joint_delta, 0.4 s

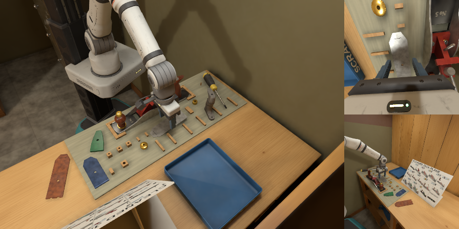R joints 20 28 99 6 55 -94, 570 -160 862, 1 9 -100, -94 33 2, 59. Torso joints 367. Camera 893 -594 1510, -38 54 -75, 81 58 1

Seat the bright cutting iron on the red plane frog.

R500496508495488463500
